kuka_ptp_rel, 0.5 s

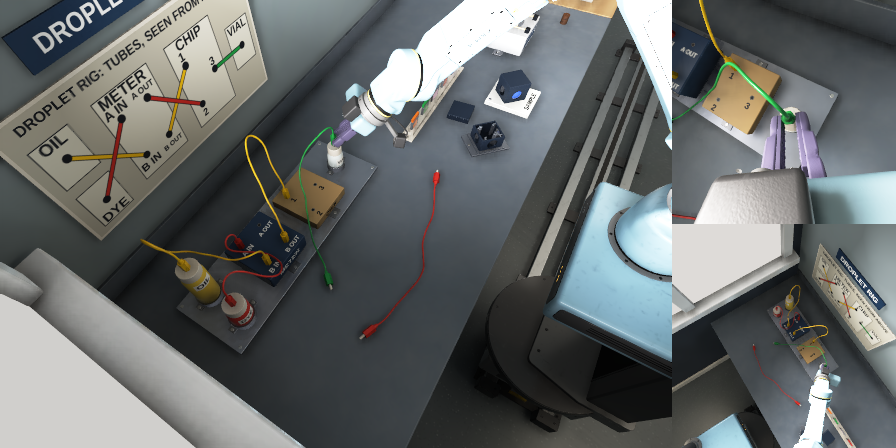R joints 13 42 32 101 47 4 -82, 681 161 948, 56 43 -71, 62 -79 0, 12. Torso joints 495. Camera 351 620 1545, 32 -41 -85, -84 -54 -6

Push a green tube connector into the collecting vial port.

GRIP(0.0)
